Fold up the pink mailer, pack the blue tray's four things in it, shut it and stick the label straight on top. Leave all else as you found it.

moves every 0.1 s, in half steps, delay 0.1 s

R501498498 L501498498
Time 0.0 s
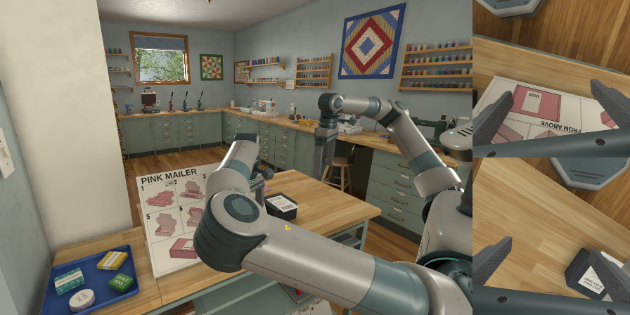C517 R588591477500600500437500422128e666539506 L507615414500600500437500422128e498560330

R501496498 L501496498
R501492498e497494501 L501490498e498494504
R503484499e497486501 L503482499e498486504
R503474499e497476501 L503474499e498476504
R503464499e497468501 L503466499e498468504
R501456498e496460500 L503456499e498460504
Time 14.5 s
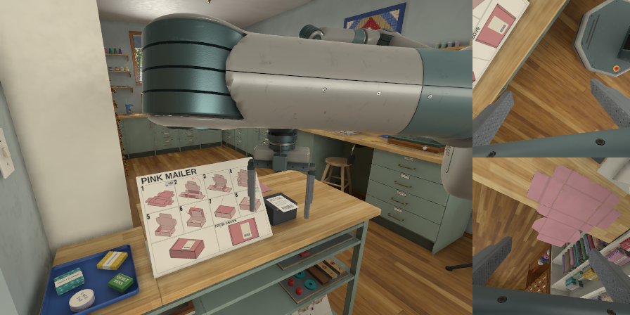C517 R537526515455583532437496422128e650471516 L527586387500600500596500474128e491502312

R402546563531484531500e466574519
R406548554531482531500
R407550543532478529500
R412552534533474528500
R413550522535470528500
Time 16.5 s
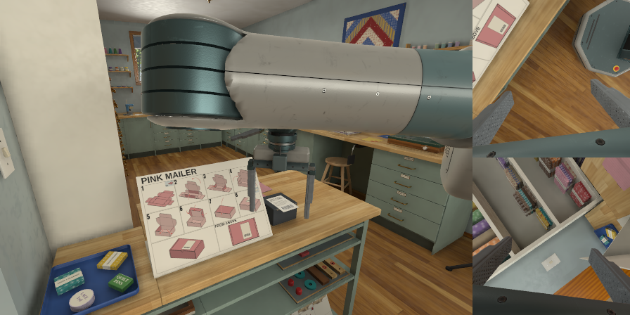C517 R489548488409532474541577451128e631501518 L527586387500600500596500474128e491502312

R542582460563448475500e475486488
R549592482563452471500e477492489
R555598501562456468500e475494488
R558598518560462465500e475498488
R559596534558468464500e475500488
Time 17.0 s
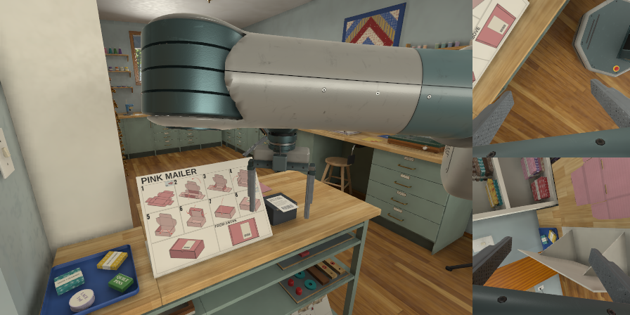C517 R498567484429561466564577504128e627498516 L527586387500600500596500474128e491503312

R559588547556472463500e473500487
R559582556555476465500e475502488
R557572566553480466500e473502487
R554562571552484468500e475504488
R550550576548486470500e477506489
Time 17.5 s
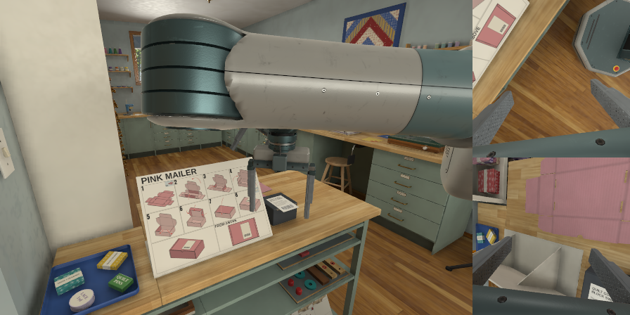C517 R509583495451586484576551541128e623497513 L527586387500600500596500474128e491502312

R547540577545490471500e475506488
R542532577544492475500e477506489
R540522573540494477500e477504489
R535516569537496478500e477508489
R531508564534498481500e480510490
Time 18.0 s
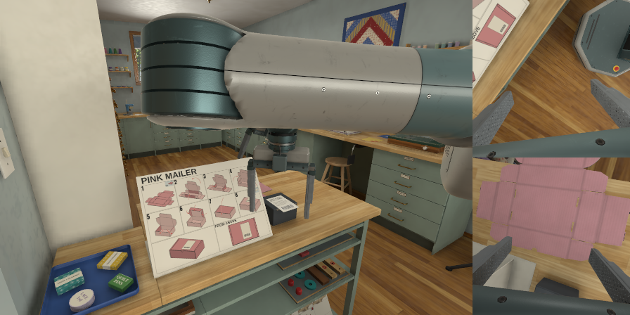C517 R517590510467594509579522557128e620498512 L527586387500600500596500474128e491502312

R527504558530500484500e482510491
R524500552527500486500e482508491
R521498544523500489500e484506492
R516496535518500491500
R512494526514500494500
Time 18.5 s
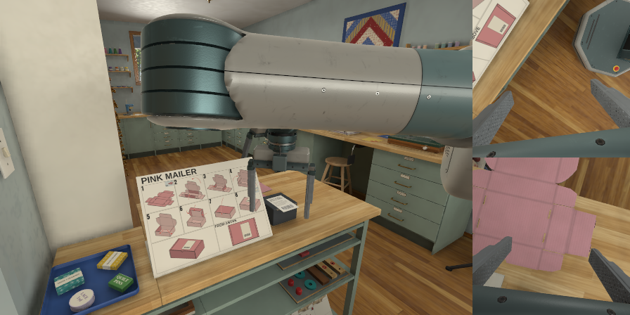C517 R521591521476594526580504560128e618498511 L527586387500600500596500474128e491502312

R509496518
R506496510505500498500
hold
hold
hold
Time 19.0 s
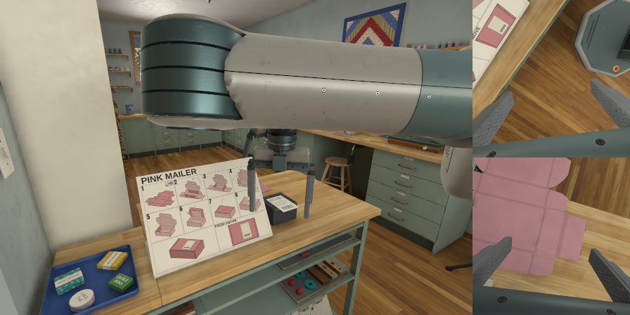C517 R522591523478593530580500560128e617498510 L527586387500600500596500474128e491502312

hold
hold
R504496497
R505496498
R505496498
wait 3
B498497502
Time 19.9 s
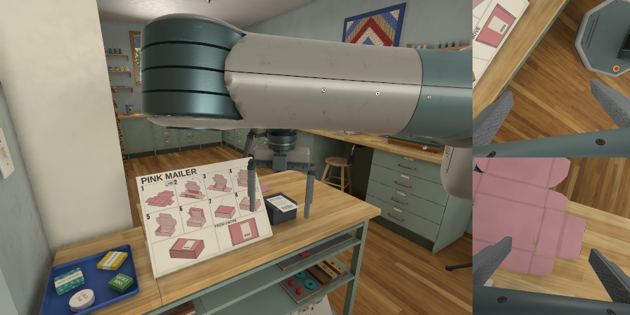C517 R522590523478593530580500560128e617497510 L527586387500600500596500474128e491502312

B494491506
B489485510
B485479514
B482473518
B478467522
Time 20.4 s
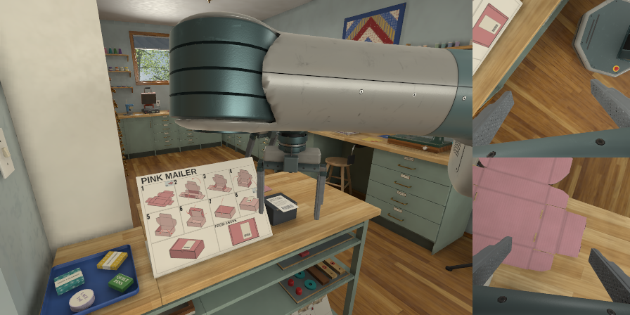C517 R526590520476593529577500563128e622497512 L537586384500600500598500478128e504502308

B475462526
B472457529
B470453531
B467450534
B465447536
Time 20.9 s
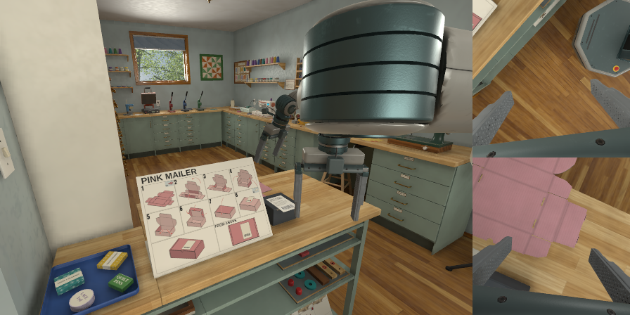C517 R536590515473593526570500572128e632497518 L562586381501600500599499489128e538502302

B463444538
B463442539
B462440540
B461440540
B461441540
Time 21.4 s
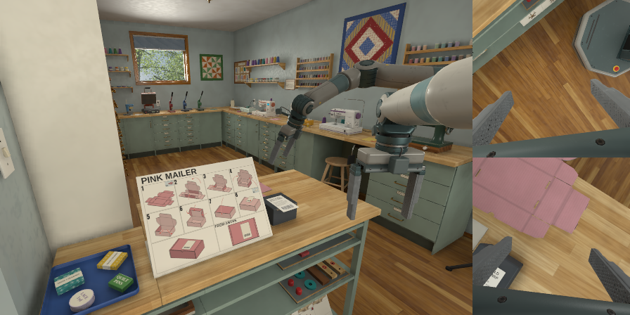C517 R550590510470593522558500581128e645497526 L596586381500600500600500504128e584502299

B463442539
B464443538
B464445536
B466448535
B469452533
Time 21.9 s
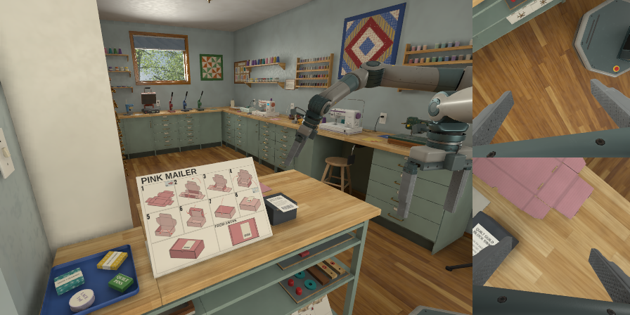C517 R564590507467593517546500589128e655498537 L628586386500600500598500518128e628502303

B471456530
B474461526
B477466523
B480471520
B484476516
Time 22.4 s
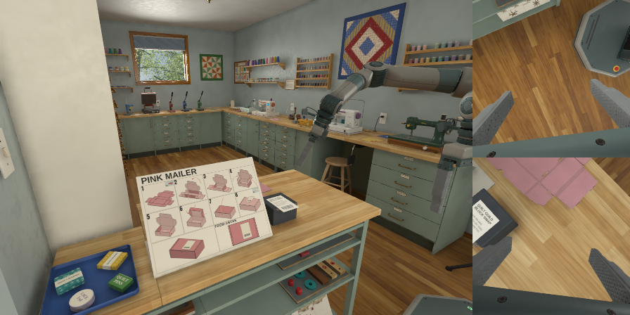C517 R574590506465593514537500593128e662498544 L649586392500600500596500528128e657502309

B489483512
B493489508
B496495503
B499496502
B502492504
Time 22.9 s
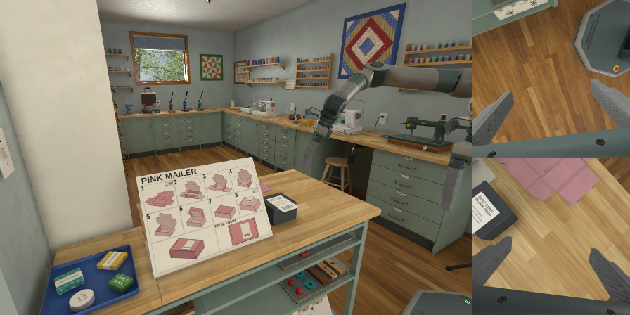C517 R576590506465593513535500594128e663498547 L654586394500600500595500530128e665502312

B504485508
B505477512
B507470516
B508464519
B510459522
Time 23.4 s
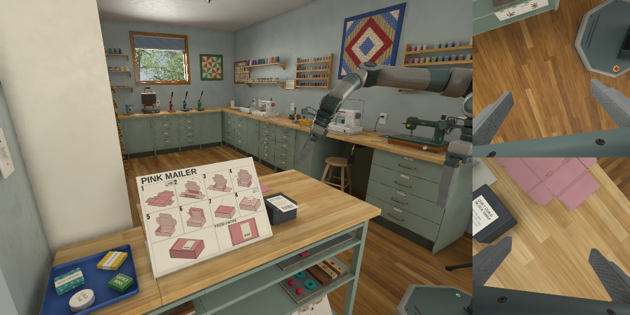C517 R571590510464593511530500595128e656497555 L655586402500600500594500535128e669502320

B511453525
B513448528
B514444530
B515441532
B515437534
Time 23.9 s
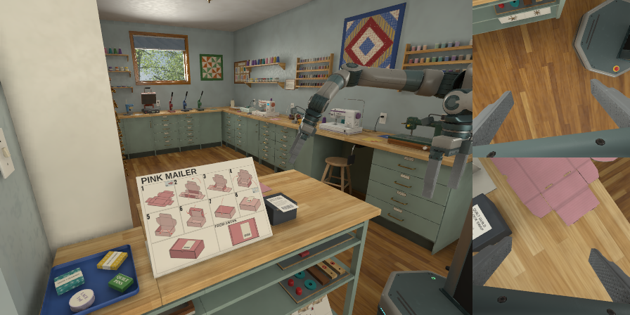C517 R560590517463593507519500598128e639497572 L655586419500600500589500545128e678502339

B516434535
B517432536
B518431537
B518431537
B518431537
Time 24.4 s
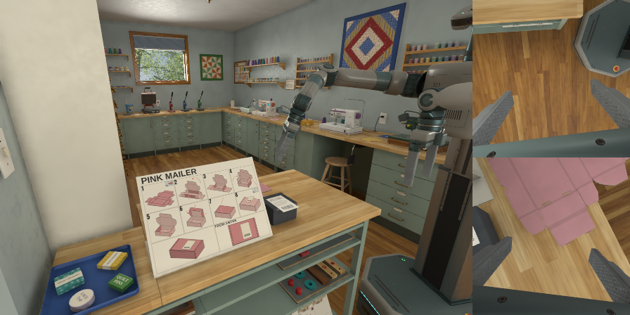C517 R544590525463593502506500600128e615497590 L652586441500600500582500557128e686502365

B517432537
B516434536
B516436534
B515439533
B514442531
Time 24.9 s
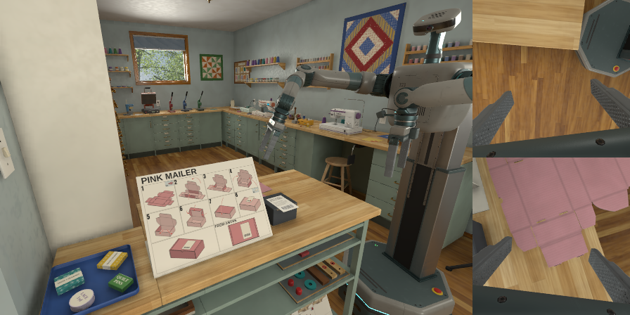C517 R529590531463593497492500600128e590497604 L647586462500600500574500567128e691502391

B513447528
B512452526
B511457523
B509462520
B507468517
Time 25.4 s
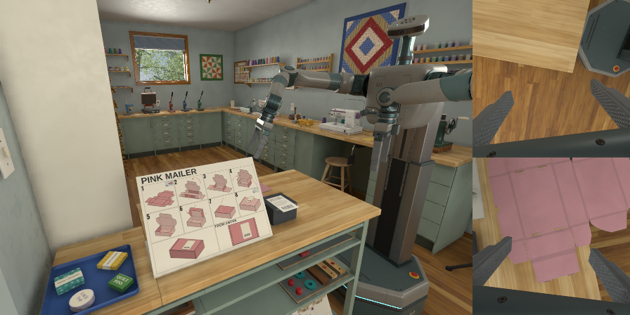C517 R516590534463593493483500598128e571497613 L640586476500600500567500574128e691502410

B506475514
B504482510
B502489506
hold
hold
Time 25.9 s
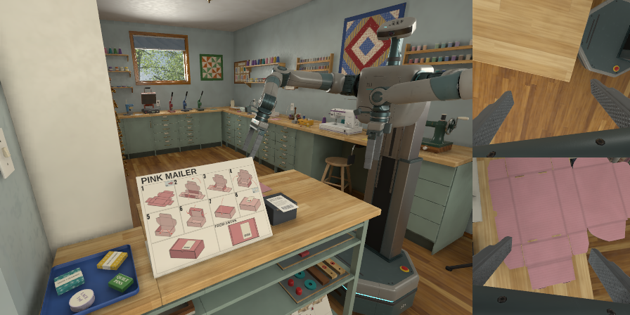C517 R513590534464593492479500598128e564497615 L638586481501600500565500576128e691502417

hold
hold
hold
hold
hold
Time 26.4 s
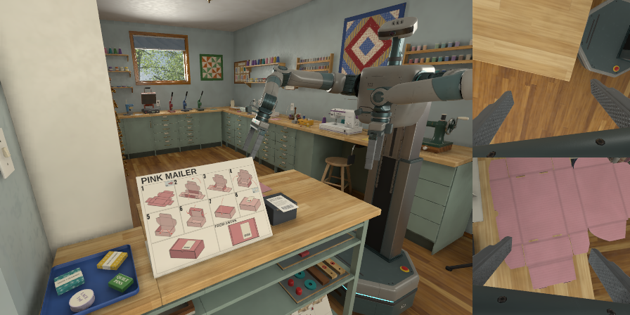C517 R513590534464593492479500598128e565497615 L639586481500600500565500576128e691502416

hold
hold
R496520498
R491544496
R483580489
R476608486
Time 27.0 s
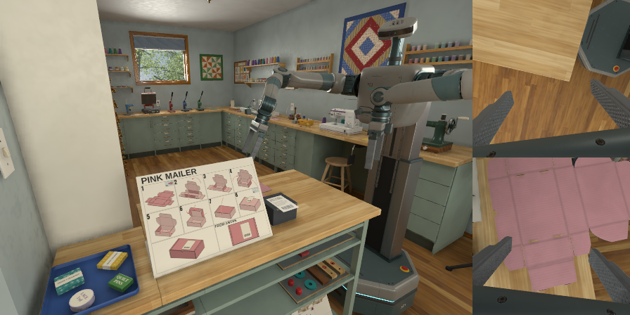C517 R512596533464593492479500598128e564502613 L639586481500600500565500576128e691502416

R471626481
R471632481
R475628483
R478624487
R483614489
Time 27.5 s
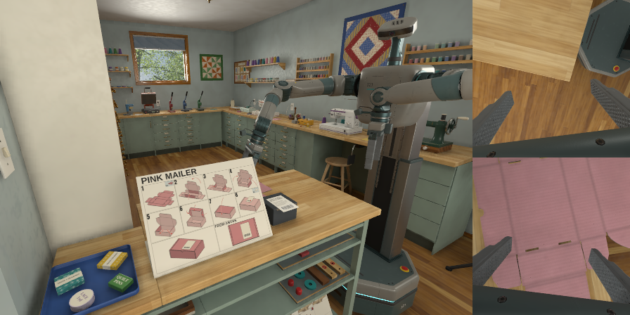C517 R506622529464593493479500598128e566521602 L639586481500600500565500576128e691502416

R486604493
R491582496
R496560500
R499534502
hold
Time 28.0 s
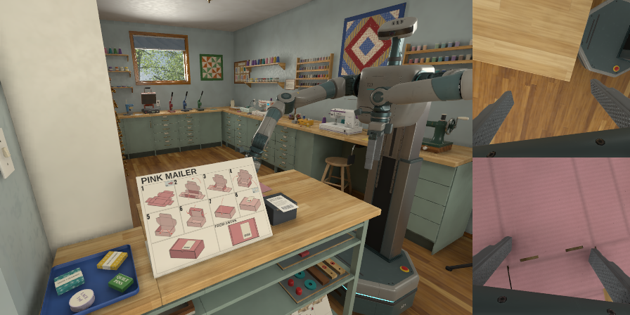C517 R504638527464593492479500598128e570534596 L639586481500600500565500576128e691502416

hold
hold
R503510504500500500500
hold
hold
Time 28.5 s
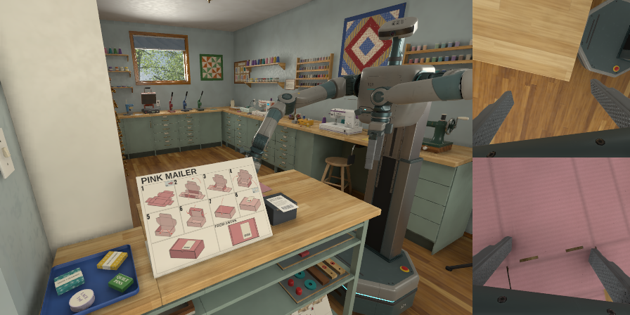C517 R504638527463593492479500598128e570535595 L639586481500600500565500576128e691503416

hold
R516510512e497498505 L490500520
R533510523e490486524 L479502539
R557510539501498498500e482472545 L468504560
R575512552501496498500 L462504573
R587512563 L461504579
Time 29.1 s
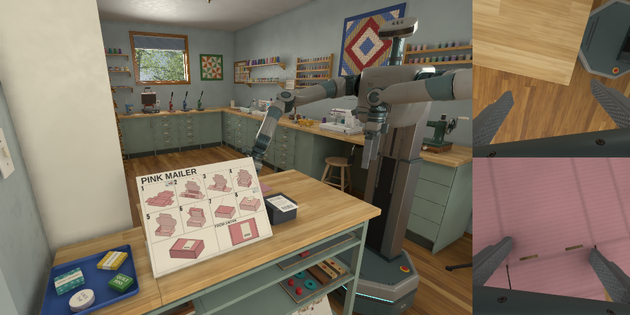C517 R508637530462592492479500598128e567530602 L635587486500600500565500576128e682502420

R593512568502496496500 L460504581
R597512570 L458504580
R595512569500496496500e491504582 L459504578e414504551
R595512569500494496500e494512584 L462504573e424502550
R593512570501494494500 L466504564e436502544
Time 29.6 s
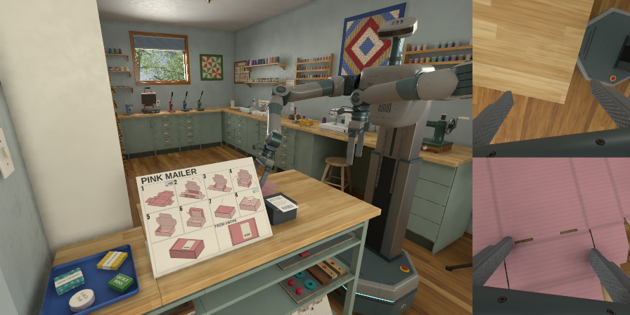C517 R524637542461592490476500597128e564525618 L627588502501600500565500576128e664503430

R593512573501490494500 L478502545
R591512574501488494500
R588512575503486495500
R588512575503484495500
R586512578503482495500e512516588 L501500503
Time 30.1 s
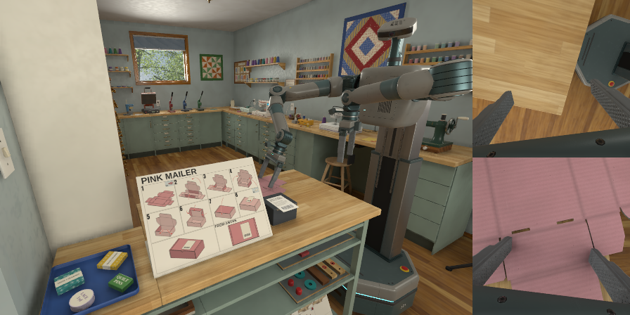C517 R540637555462592487467500595128e564526635 L623589508501600500564500576128e658503434

R585512577503480495500e516518590 L501500503499500502500
R584512579503480495500e518518585
R579512575502480496500e519514579
R572512567502482496500e520516572
R558512553502486496500e522526564
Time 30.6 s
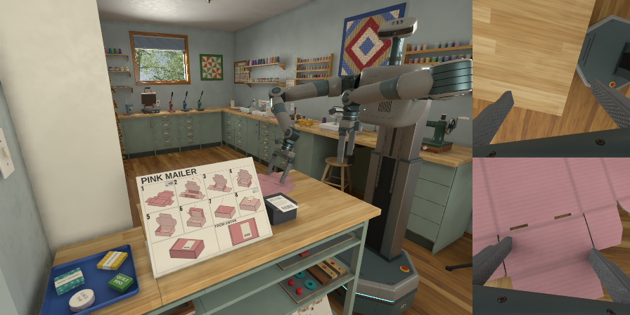C517 R555637569465592482454500589128e568528652 L623589509500600500565500576128e658503434

R540512537e516522544
R526512524e510516525
hold
hold
hold
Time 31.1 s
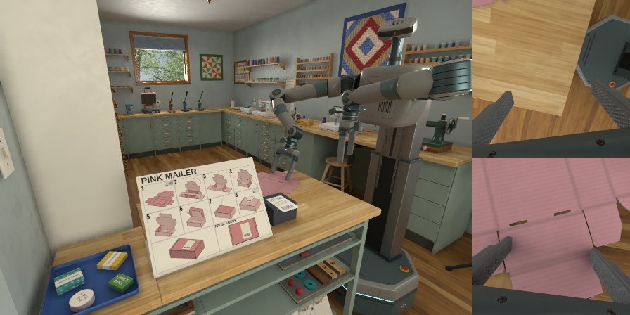C517 R560638574466592480450500587128e570531658 L623589508500600500564500576128e658503434

R507492508503502495500
R501474503502508492500
R481468488501526489500
R457466470499544484500e483478454
R442474456499558479500e478480436
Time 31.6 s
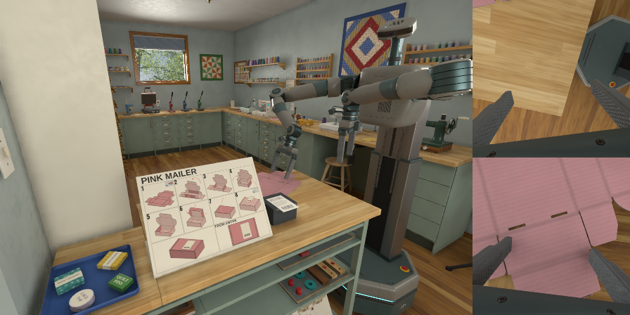C517 R558634573469594484460502592128e569528656 L623589509500600500565500576128e658503434

R434480449498568477500e478486422
R431484446499572475500
R431486446499572475500
R431492446497572474500
R433502445496572476500
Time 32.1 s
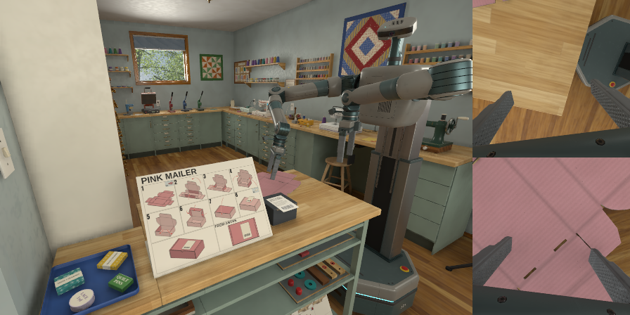C517 R544632563481598496509505599128e565527641 L623589509500600500565500576128e658503434

R433514445496572476500
R434524443498572477500
R440526450499564479500
R450526457497554483500
R469526473498536490500
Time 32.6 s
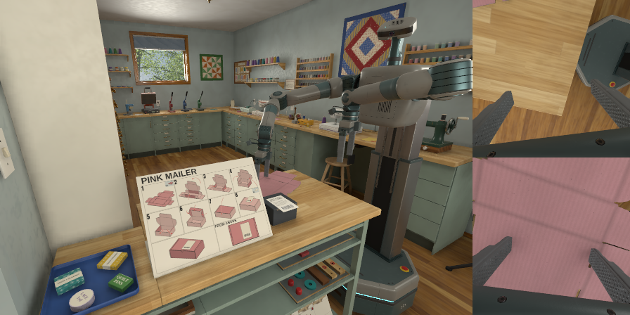C517 R531636552497600500554501584128e566534623 L623589508500600500565500576128e658503434

R485528486498520495500
R494520495
hold
hold
R502508501
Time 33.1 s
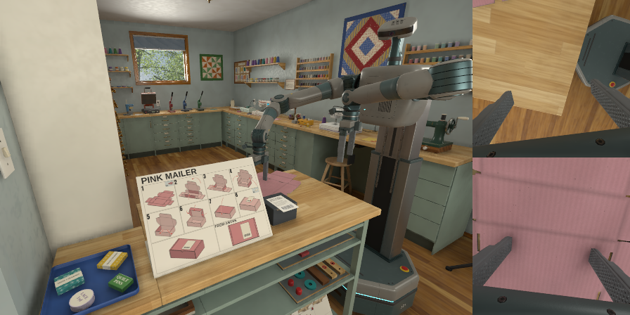C517 R529639550500600500561500579128e567538618 L623589509500600500565500576128e658503434

hold
hold
R513508513
R527508527500498500500
R549508546500494500500 L502498501
R566508561500492500500e497486574
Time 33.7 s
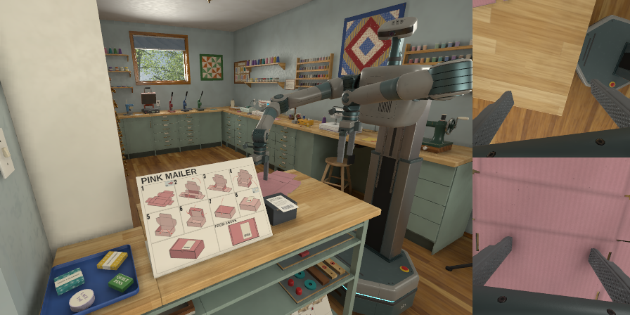C517 R531639552500600500560500580128e566537622 L623589508500600500564500576128e658503434

R577508574500490500500e499488584
R583508576500488500500e501488583
R585508571500480500500
R588508566500472500500
R584508555500466500500
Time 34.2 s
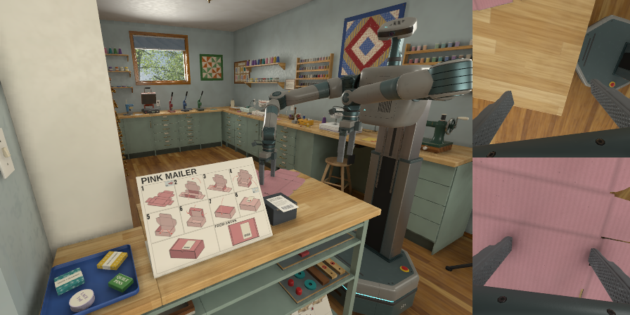C517 R545639565500600500552500585127e566533639 L623589509500600500564500576128e658503434

R579508548500462500500
R573508538501460498500
R565508530501460498500
R559508520500460500500
R553508510500460500500
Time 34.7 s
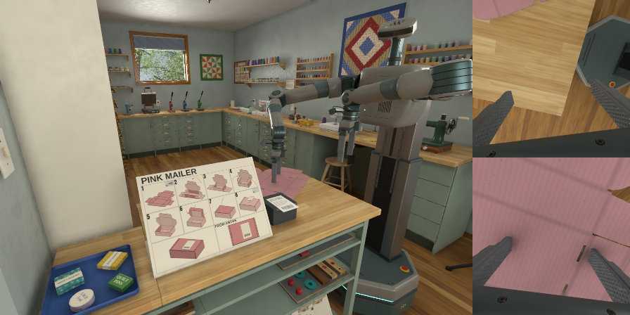C517 R558639572499600500529500596127e567532647 L623589509500600500564500576128e658503434

R546508498501458498500
R541508489499458497500e497500483
R535508479501458498500
R529508472500458500500
R526508466500458500500
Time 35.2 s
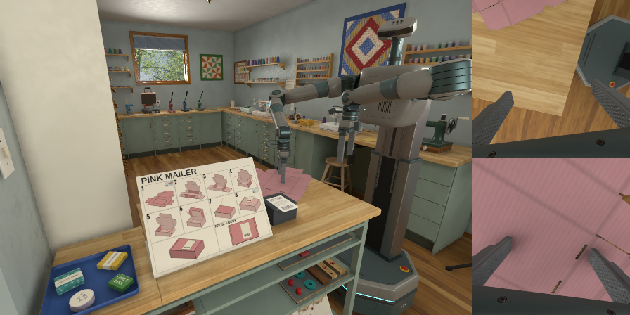C517 R565639570500600500502500600128e567531645 L623589509500600500565500576128e658503434

R525508463500458500500
R522508460500458500500
R521508457500458500500
R521508452500456500500
R518508451500456500500
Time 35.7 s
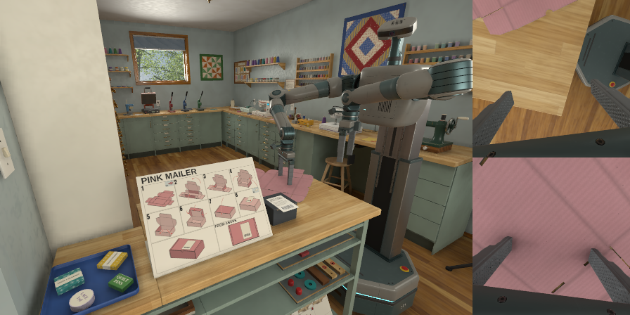C517 R568639562500600500475500597128e566531637 L623589509500600500565500576128e658503434

R516508450500456500500e495502442
R515508452500458500500
R512508453500462500500
R511508461500468500500
R507508472
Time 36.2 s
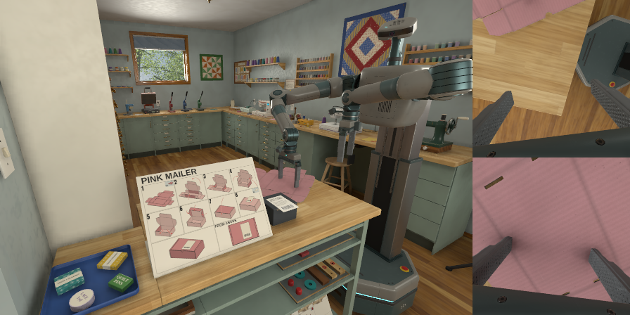C517 R570639553500600500451500587128e565531628 L623589509500600500565500576128e658503434

hold
R504508493500494500500
R502508496
hold
hold
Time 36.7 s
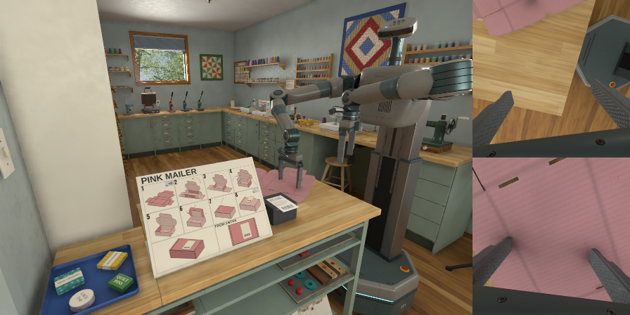C517 R571639551500600500447500585127e565531626 L623589509500600500564500576128e658503434

R500488500 L496506503500508500460
R500466500500502500500 L488516505500518500460
R494442508500518500500 L478530514500534500460
R487424518499540502500 L468544520500550500460
R478412531499566502500e496452545 L455560529500568500460
R472408540500586500500e498452550 L443574534500584500460
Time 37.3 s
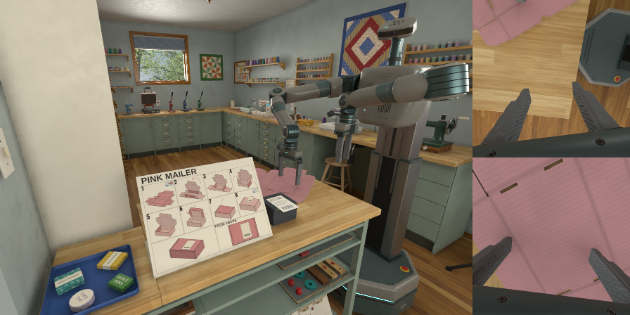C517 R569630552500600500458500591128e564525630 L619594510500600500578500562043e653508437

R466432546500600500500e500462554 L435584537500594500460
R464466545500604500500 L430590537501600503485
R469500540501596498500 L430590537501600503500
R473516536501582498500 L432588538501600503500e449550562
R480522526500562500500 L441580533499590502500e456544558
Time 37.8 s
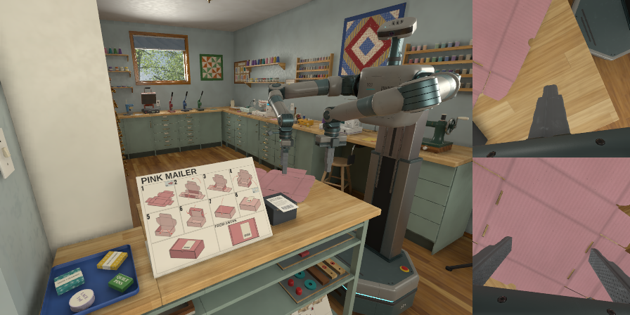C517 R562621561500600500523500597128e564522640 L605611518501600500600499501000e642518448

R487518518500542500500 L448568528499578502500e464538551
L463550522501558503500e474530539
R500502504502510501500 L475534514501540503500e481520529
L488518507501524503500
hold
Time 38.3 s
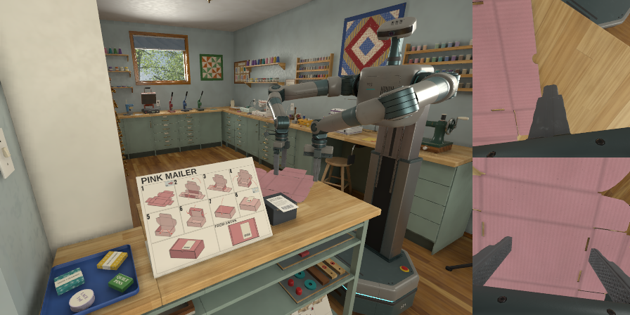C517 R560624564500600500546500589128e565524642 L596623523500600500590500457000e637523456

R503498499 L500502500500504500500
hold
hold
hold
hold
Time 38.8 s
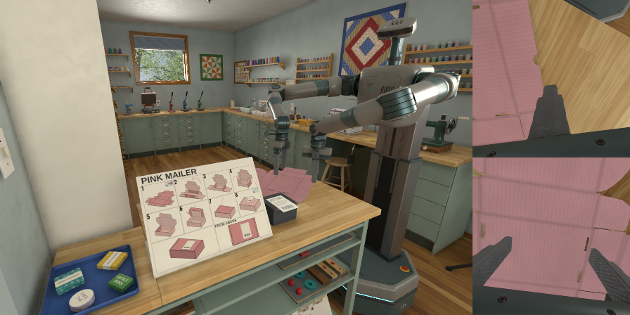C517 R560624564500600500546500589128e565524642 L595624523500600500589500454000e636523456

hold
R504498497
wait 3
R503514499 L503520499
R503532499 L504542500
R504554500 L506566501
